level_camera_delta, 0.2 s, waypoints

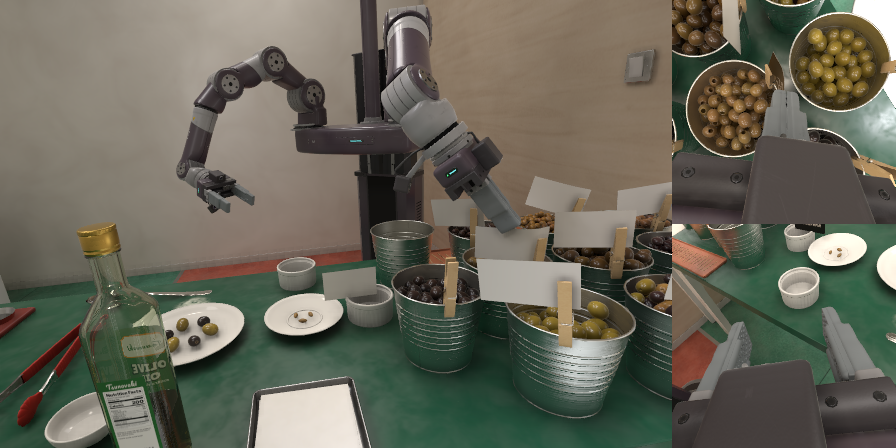R -273 209 946, 73 34 -59, -63 1 -78, 68. L 232 164 502, 57 80 -19, -51 16 -85, 0. Camera 376, -2 29 96, 100 7 0

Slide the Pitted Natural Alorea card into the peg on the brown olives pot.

R500500500 L502504501501500501500
